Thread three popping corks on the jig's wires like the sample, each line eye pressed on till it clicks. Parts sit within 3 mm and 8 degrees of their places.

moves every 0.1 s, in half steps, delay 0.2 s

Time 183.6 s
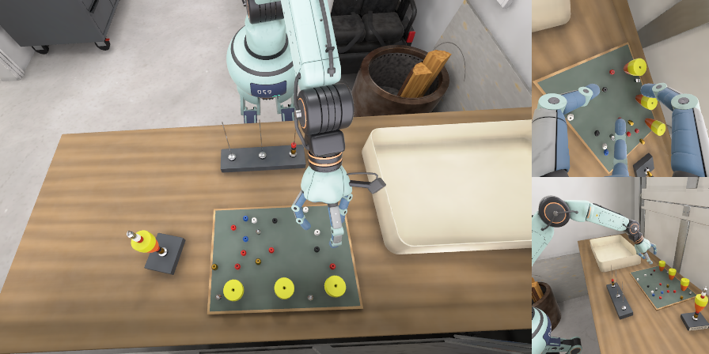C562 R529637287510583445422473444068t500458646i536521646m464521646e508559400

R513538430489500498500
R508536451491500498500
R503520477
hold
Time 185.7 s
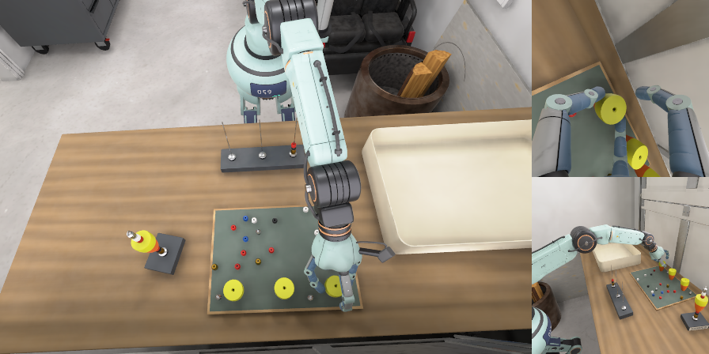C562 R533651262511578438421469447050t500467646i528516646m471517646e511585385

R497444513m502498500
R492432530t500503500i498499500
R483432555502500502500m503498500
R478438577504500501500m503498499
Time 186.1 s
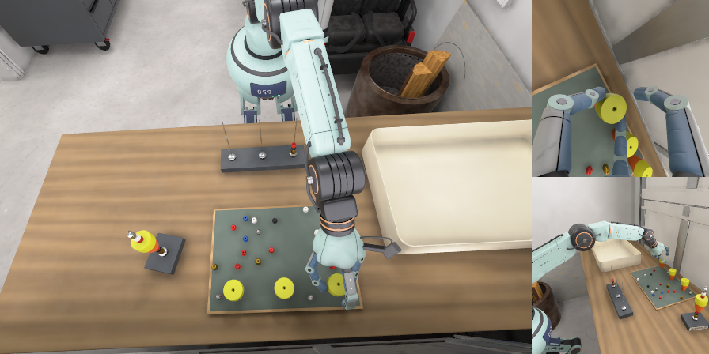C562 R532641264511578438421469447047t500468646i526515646m472517646e510576389

R475446590506500501500
R476454593506500501500m502498499
R476458593506500501500m501498500
R475458592506500501500
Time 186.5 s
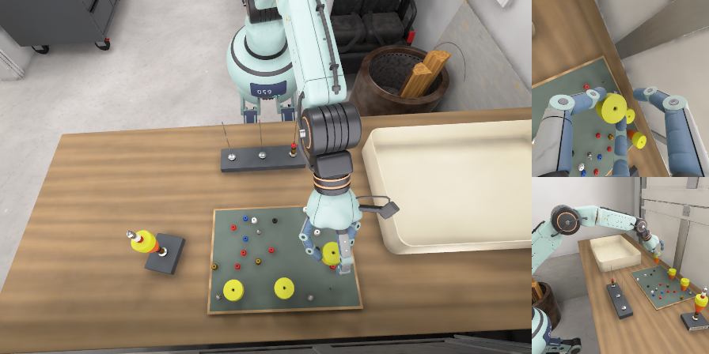C562 R528628281511579440422470446045t500468647i525515646m473517646e506554404

R474458594507500503500i501500500
R474458594507502503500t500501499
R474458594m501498499
R474458594506500501500
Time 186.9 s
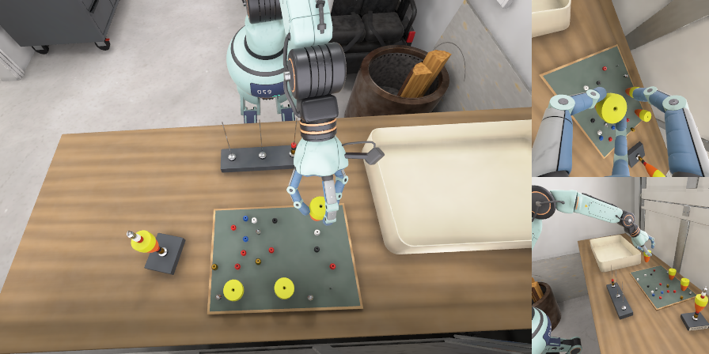C562 R522619302510581442422471445046t500468647i525515646m473517647e502539422

R474458594506500501500
R474458594506502501500
R474458596506500501500t500502500i499500500m502497500
R474462596507500503500
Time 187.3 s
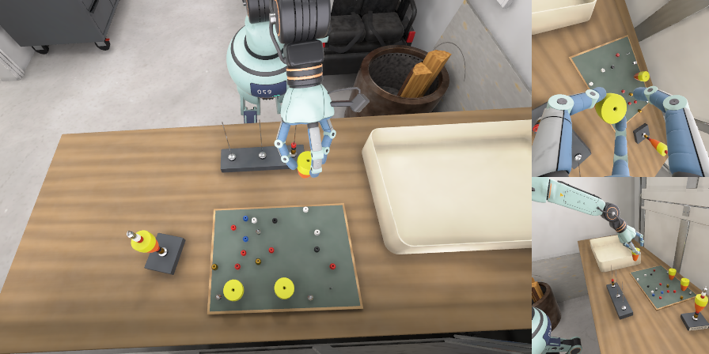C562 R517610323509583444421472445046t500468646i526515646m473517646e499530442

R474470596507500503500m503497499
R473478592506502501500m502498499
R480488574
R487496550
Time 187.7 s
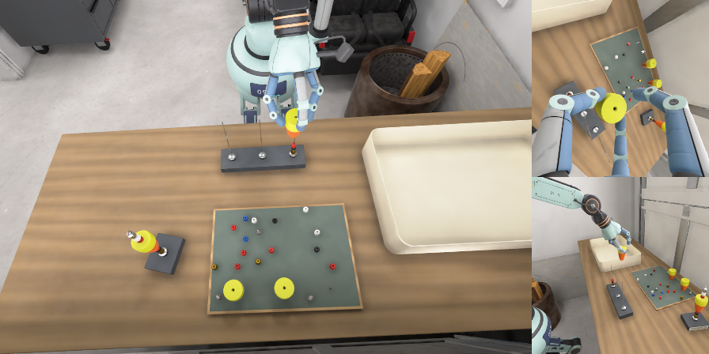C562 R512603341508584447422473444046t500468647i525515646m473516647e497526457

R493500524m501498500
Ri501500500
R500500500502500502500
hold
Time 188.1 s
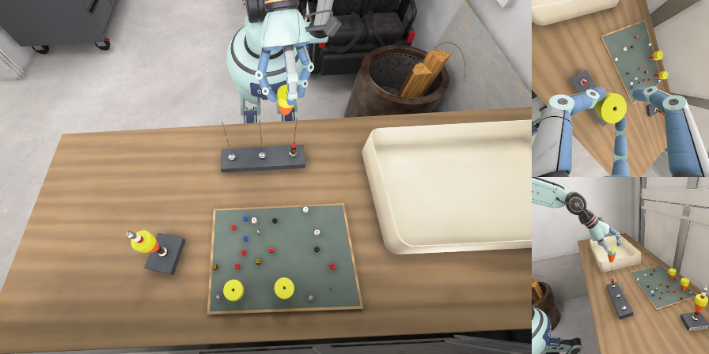C562 R509602353508585448421474445046t500468647i525515646m473516647e495525469

hold
hold
hold
R519504504493500497500t500501500
R535508509485500497500
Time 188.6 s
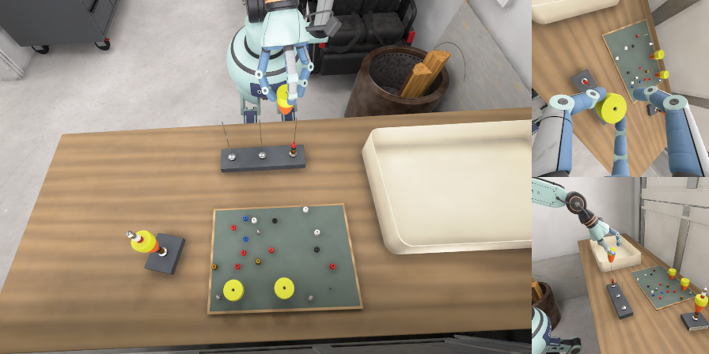C562 R509602353508586449421474444046t500468647i526515646m472517647e495525468

R533510511483500496500
R520510508485500495500
R509512502489498498500
R504516501
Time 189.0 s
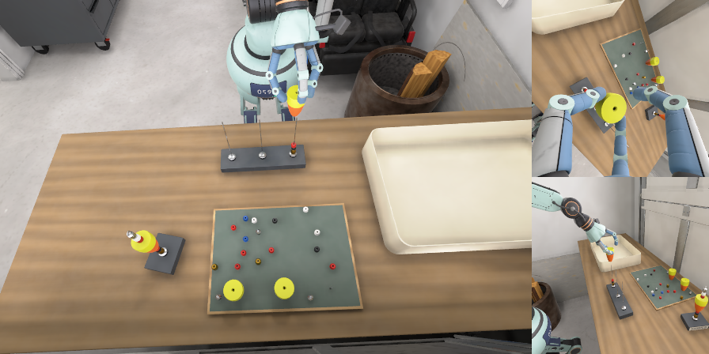C562 R514603354510580440420470447047t500468647i526515646m472516647e494525472

R502518502500500500500
R500522500
R498540500
R500554498
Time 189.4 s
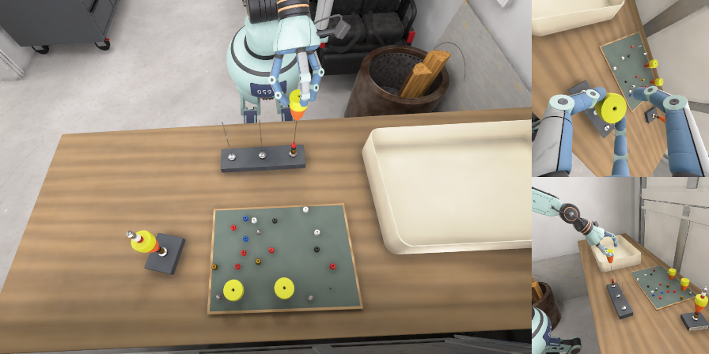C562 R515607355510578438421469448047t500468647i526515646m472516647e493525473

R500556498
R500544500
R500526502
hold
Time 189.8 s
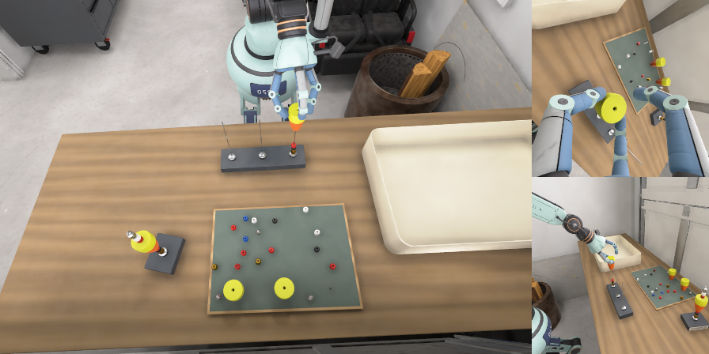C562 R515617355510578438421469448047t500468647i526515646m472516647e494525468

hold
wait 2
R500496500m501499499
R500492500t500501500m500499500
R500480500t500499500i501501500m499501500
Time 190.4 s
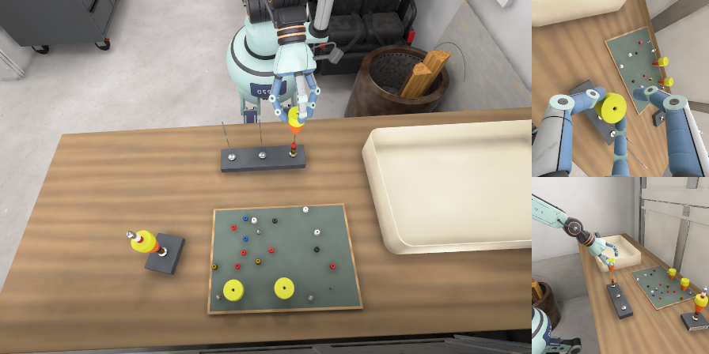C562 R515619355510578438421469448047t500468647i526515646m472516647e495525466

R500470500t500496500i503502500m497502500
R500476500t500494500i505503500m495503500
Ri506504500
hold
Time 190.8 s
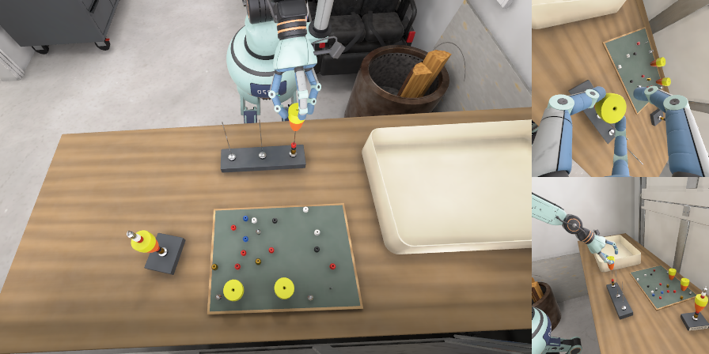C562 R515615355510578438421469448051t500466647i527516646m471517647e494525469

hold
R505496476t500507499i495497500m506496499
R510496453t500503499i499499500m502498499
R517514429504500501500t500503499i497498500m504498499
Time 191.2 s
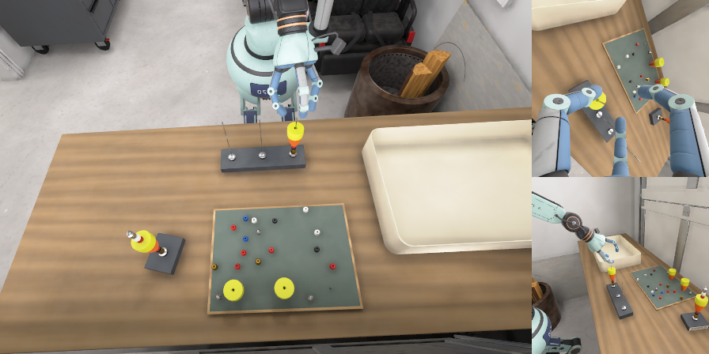C562 R515614355510578438421469448060t500462647i532519646m467519647e494525469

R522534413509498502500t500505500i496498500m504498500
R524548407508498500500t500504500
R525554408506498501500t500504500i496498500
R525554410504498501500t500504500i496498500m504498500
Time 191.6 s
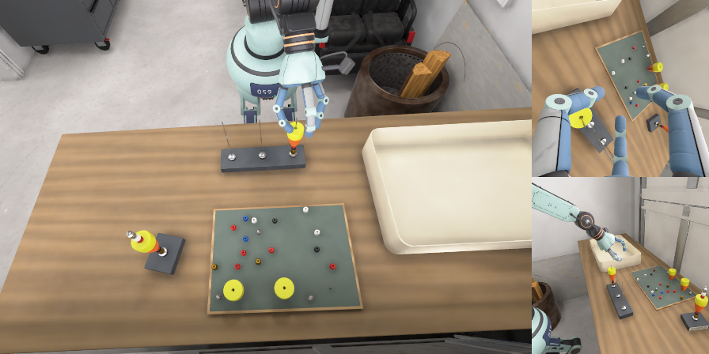C562 R519617341510580441421470446051t500466646i529517646m471517646e497527453

R525554408504498501500t500504500i496498500m504498500
R523554411504498501500t500504500i497498500m504497500
R523554411504498501500i497498499m502498499
R525552410504498501500i499499500m501499500
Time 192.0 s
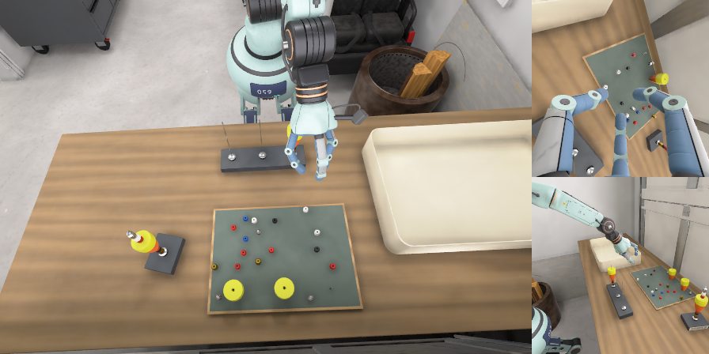C562 R524630318510584446422473443039t500473646i524514646m476514646e503538424

R525552410504498501500t500501499i498498499m502499499
R525554410506498501500t500499500i501500500m499501500
R524556413506498501500t500501500i498499500m502499500
R522560415504498501500m501499500
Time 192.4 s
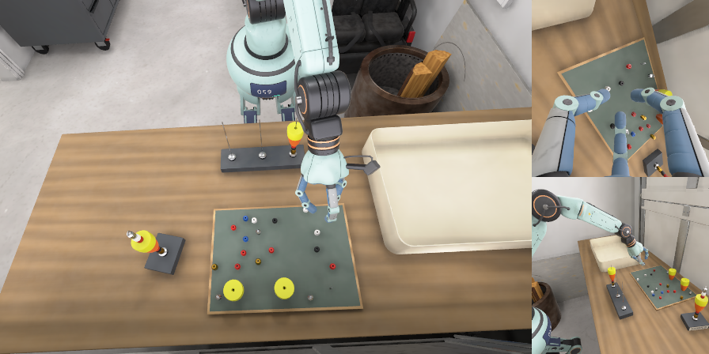C562 R530642299510586451423475441034t500475646i522512646m478513646e508554405

R520562424504500501500t500502500
R514556444502500502500t500499500i501500500m499500500
R510548463t500499501i502501501m499501501
R504526483500500500500
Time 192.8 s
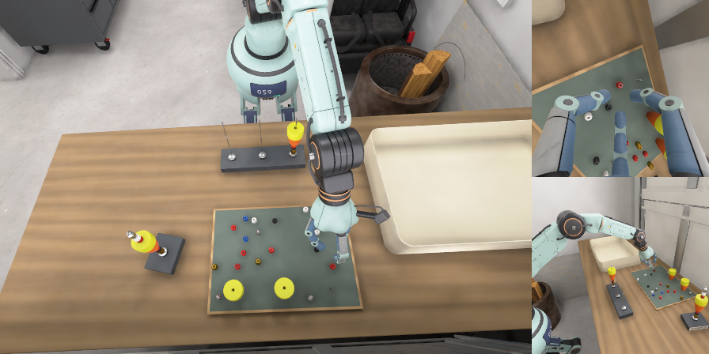C562 R534654283509589455424477439032t500475646i520512646m479512646e511570392

hold
hold
R500500500
hold
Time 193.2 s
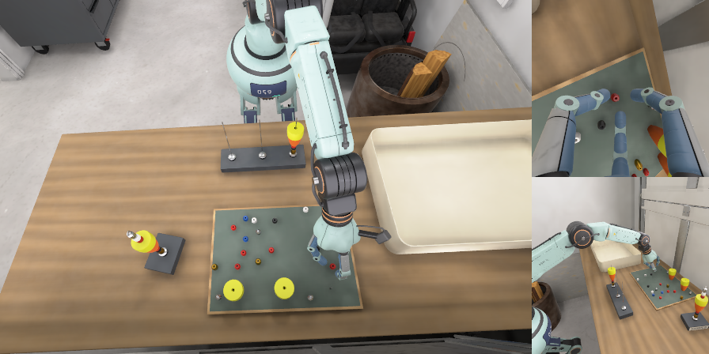C562 R535660278509589456424477439035t500474647i522512647m478513647e512580387

hold
hold
R501512494t500506500i495497500m509495500
R502526489
R502526489t500506500i495497500m505497500
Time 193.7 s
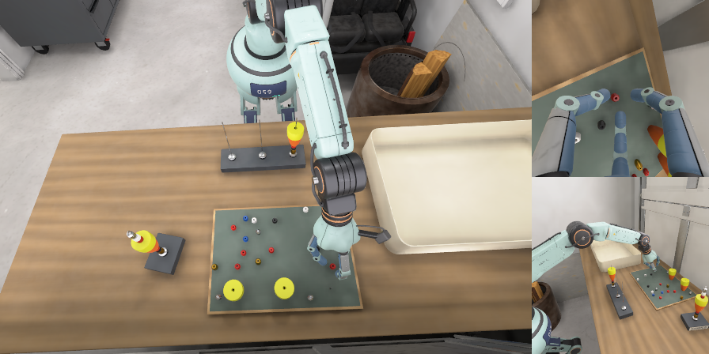C562 R535661278509589456424477439033t500475647i522512647m479512647e512581387

R502516491t500506500i495497500m504497500
R501510496t500503499i497499499m501499499
Rt500503498i496498498m505497498
R500504500t500502499i496498498m505497498
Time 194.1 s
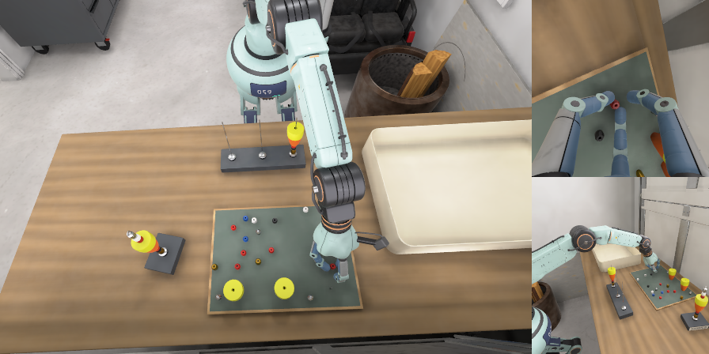C562 R535665276509589456424477439018t500483647i516509647m486508647e513585385

R500502500
R500496500m502498499
R499490504
R496470517t500502499m501497499
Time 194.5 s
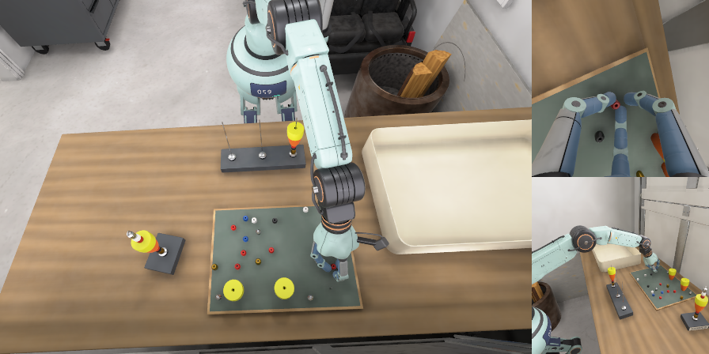C562 R535665276509589456424477439014t500484646i512507645m488508646e513585385

R493448534
R489436554
R485434571
R482436584
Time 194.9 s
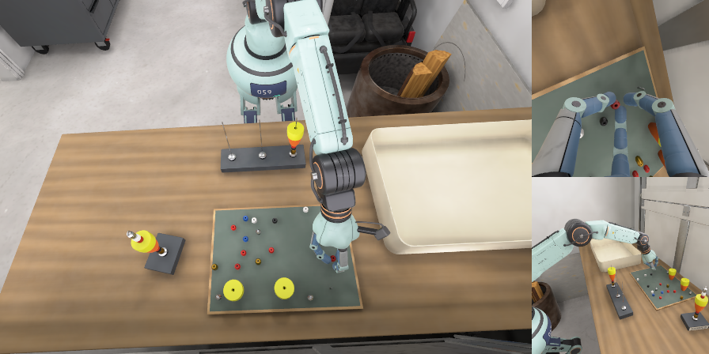C562 R534657281509589455424477439014t500484646i512507645m488507646e512577389

R481440588500502500500
R481440588
R481442588502502500500
R481444588
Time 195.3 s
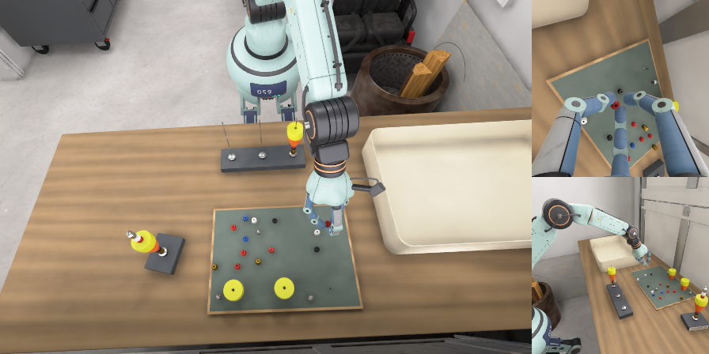C562 R530642302509588454423477440014t500484646i512507645m488507646e507551408

R481444588502502502500
R481442590502502502500
R481442590
R481446590502502500500
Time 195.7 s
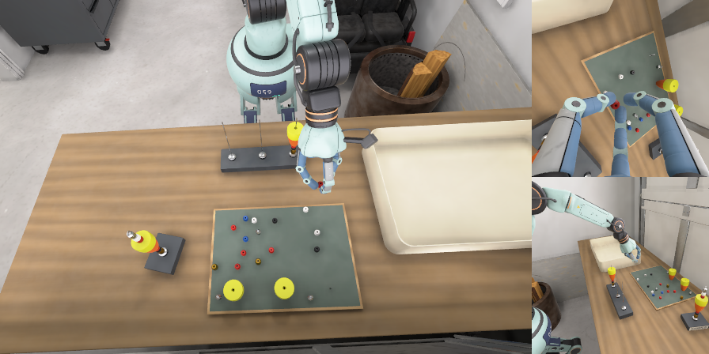C562 R526631319508589454423477441014t500484646i512507645m488507646e504540421

R481450590
R480460593502502502500
R481472588
R485484573502502500500
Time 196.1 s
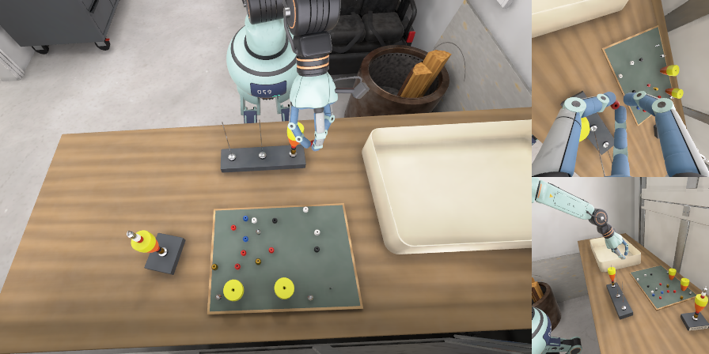C562 R522619342507589454422477442014t500484646i512507645m488507646e499528447

R489492552
R493498526
hold
R500500500
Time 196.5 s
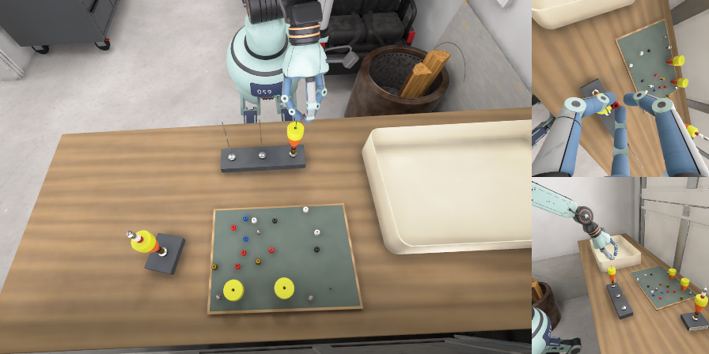C562 R519617353507589454422477442014t500484646i512507645m488507646e496526458

hold
hold
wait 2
R487500505502500498500
R475502510503500497500
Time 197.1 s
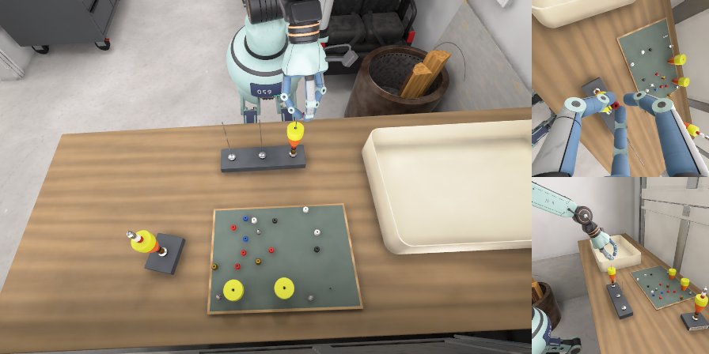C562 R519617354507589455422477442014t500484646i512507645m488507646e496526459

R475502510503500495500
R485502507
R495506503502500498500
R498514500502500500500
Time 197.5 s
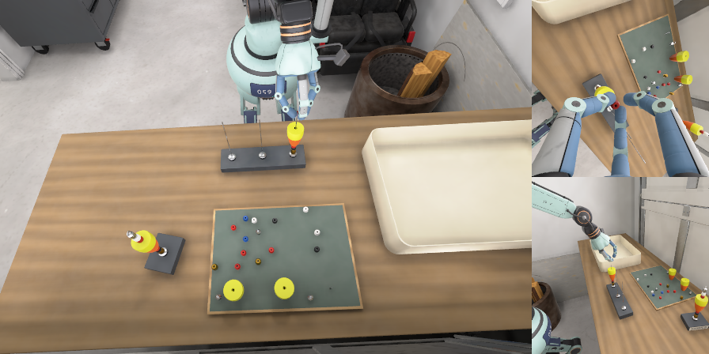C562 R515617355510590457421481442014t500484646i512507645m488507646e496526461

R500520500
R500524500
R500530500
R500534500
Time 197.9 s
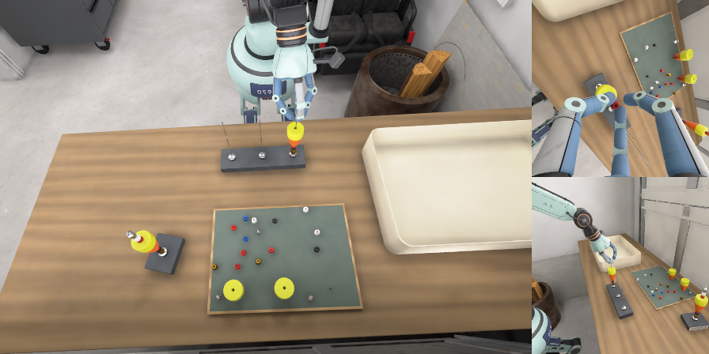C562 R515621356510590457421481442014t500484646i512507645m488507646e496526459

R500522500
hold
hold
R500500500
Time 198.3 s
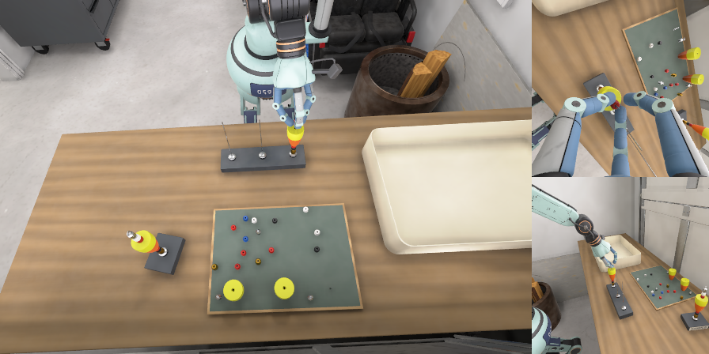C562 R515626355510590457421481442014t500484646i512507645m488507646e497526456

R501500496
R503498479t500501500m500499500
R507502456t500499500i501501500m499501500
R510524434504500501500t500496500i503502500m496503500
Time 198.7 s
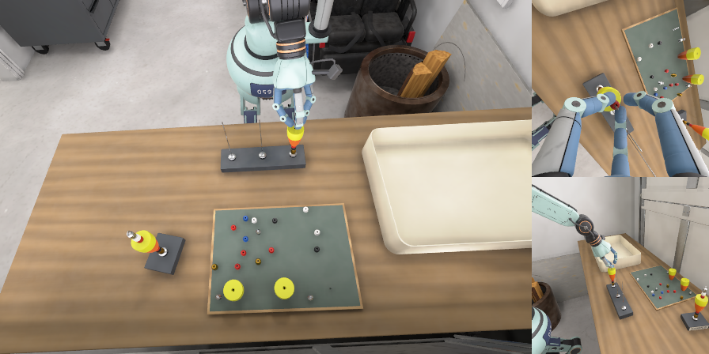C562 R515626354510590457421481442013t500484646i512507645m488507646e497526455

R513546421507500503500t500491500i508505501m491506500
R515558419505500503500i508505501
R515564421503500503500i507504501
R514566423503498503500i504502501m497502501
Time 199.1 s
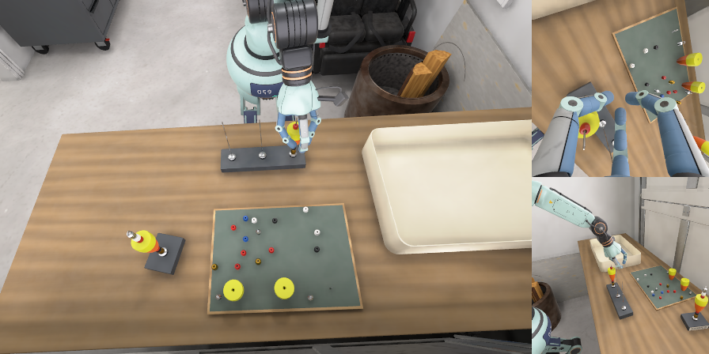C562 R517634338509592461421482441027t500477646i518510646m481511646e500532436

R513570421505498503500
R512572426505500503500
R510572436503500503500
R508564453
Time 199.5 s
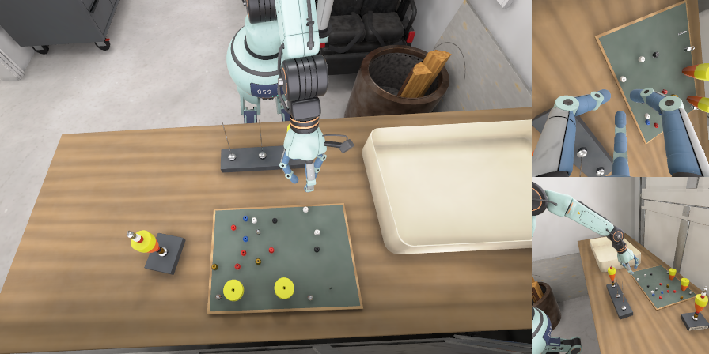C562 R520647323507593465422483440034t500475646i521512646m478513647e503540420

R506550470500500500500
R503526487
R501508496500500500500
hold
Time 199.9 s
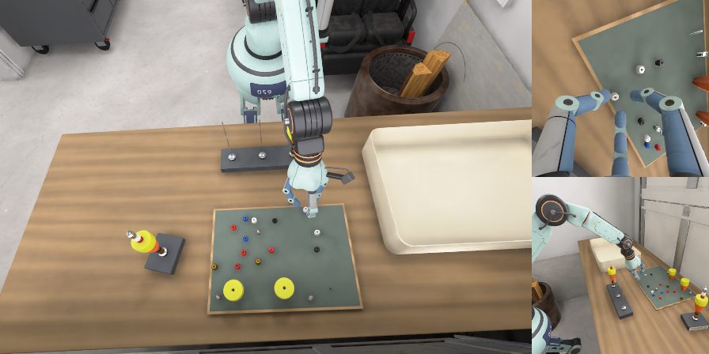C562 R521660314506594467422483439034t500475646i521512646m478513647e505551407

hold
hold
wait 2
R500514498t500510500i492495500m505497499
R499528496
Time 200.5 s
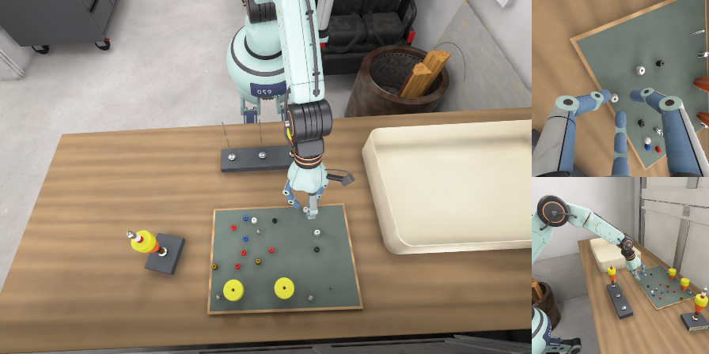C562 R521660314506594466422483439034t500475646i521512646m478513647e505552406

R501528496t500504501i496497500m505497500
R501518496t500503500i496498500m504497500
R502508498m504498500
R500504498t500502499i498499499m501499499
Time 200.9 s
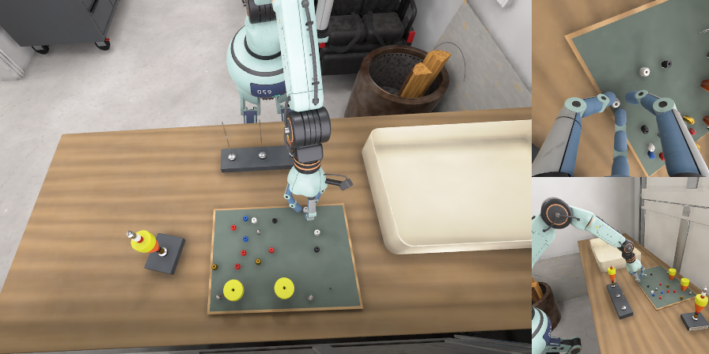C562 R522665313506594466422483439020t500483647i515509647m483510647e506555403

Rt500503499i497498498m502499499
hold
R500496502i498499499
R499488504t500501500m502498499
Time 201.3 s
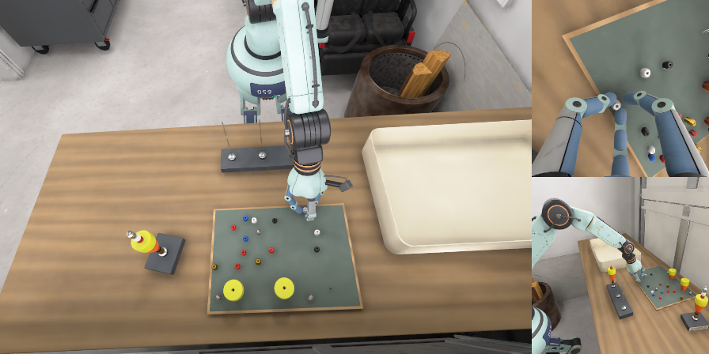C562 R522665313506594466422483439015t500485646i512507646m485509646e506555403

R498470511
R496448519
R495430534
R495418542
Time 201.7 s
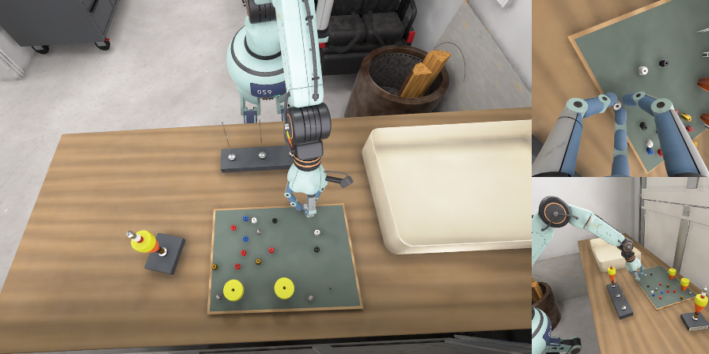C562 R521659315506594466422483439014t500485646i511506645m486509646e505551407

R494412548
R493414551
R493416551
R493414553
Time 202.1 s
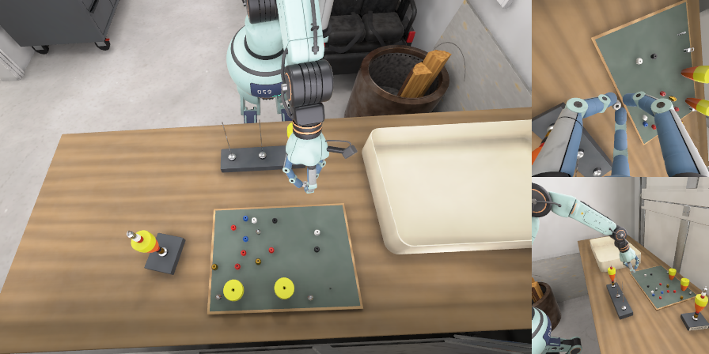C562 R520641325506594466422483439014t500485646i511506645m486509646e503540421

R493416553
R492416555
R491424559
R490432568
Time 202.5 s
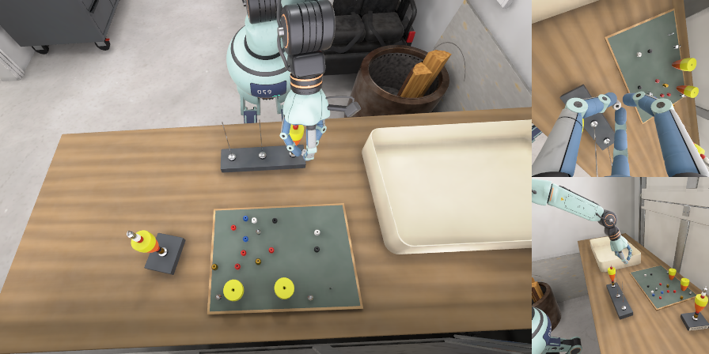C562 R518625335506594466422483439014t500485646i511506645m486509646e501533434

R490466576
R489498578
R491518561502502500500
R494522538
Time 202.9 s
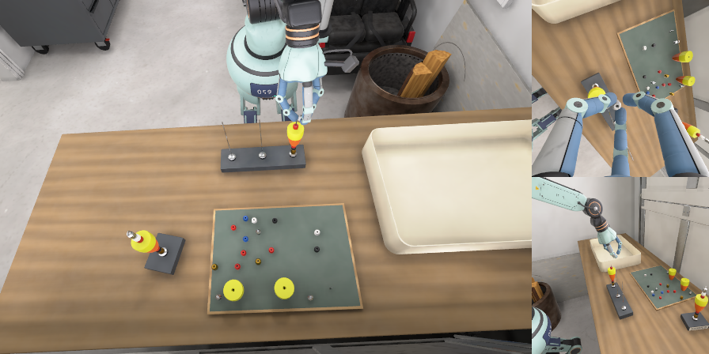C562 R516614353506594466422483439014t500485646i511506645m486509646e497526455

R496514519
R499504504
hold
hold
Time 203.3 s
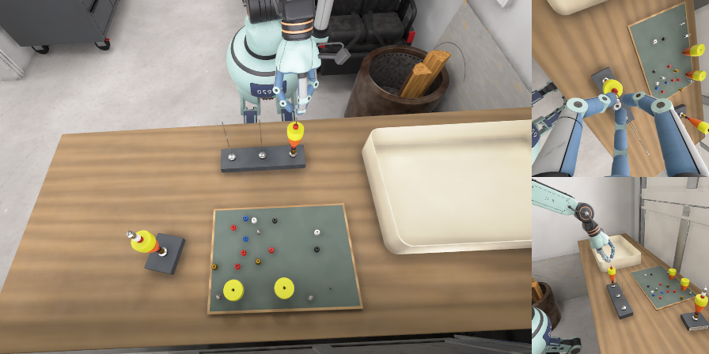C562 R515617359506594466422483440014t500485646i511506645m486509646e496526459

R500500500
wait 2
R500502492
R498504484
R498504484
